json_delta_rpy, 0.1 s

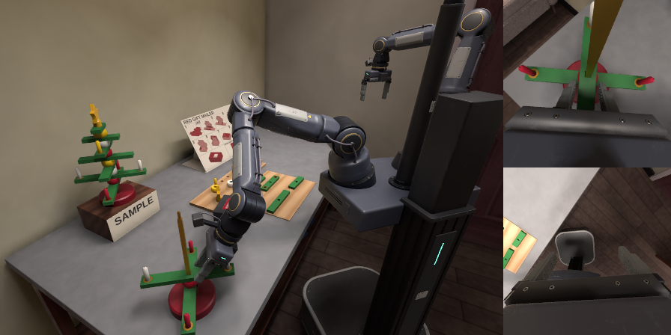R 407 -179 377, 0 0 -100, 0 -100 0, 110. L -140 718 109, 6 57 -82, 99 -11 0, 39. Base. Camera -653 719 656, 86 -24 -45, -28 -96 -1

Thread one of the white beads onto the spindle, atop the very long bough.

{"right": {"position": {"x": -0.1, "y": -0.4, "z": 0.0}}, "left": {"position": {"x": 1.7, "y": -8.9, "z": 10.0}, "rotation": {"roll": -0.2, "pitch": 0.0, "yaw": -0.5}, "grip": 0.48}}
